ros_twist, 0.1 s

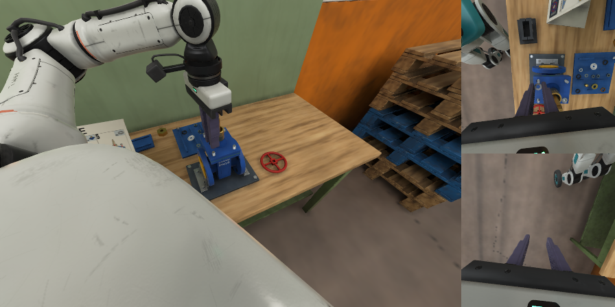R 382 -588 1128, 0 0 -100, 40 92 0, 45. L 334 290 1032, -1 0 -100, 30 95 0, 19. Base. Head 40 49. Camera 130 50 1331, 50 43 -75, 64 -76 0

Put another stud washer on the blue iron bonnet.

right_twist: {linear: {x: 0.000, y: 0.000, z: 0.000}, angular: {x: 0.00, y: 0.00, z: 0.00}}
right_gripper: {position: 0.045}
left_twist: {linear: {x: 0.003, y: -0.008, z: -0.096}, angular: {x: 0.00, y: 0.00, z: 0.00}}
left_gripper: {position: 0.016}
cmd_vel: {linear: {x: 0.000, y: 0.000}, angular: {z: 0.00}}
head: {pan: 0.00, tilt: 0.00}
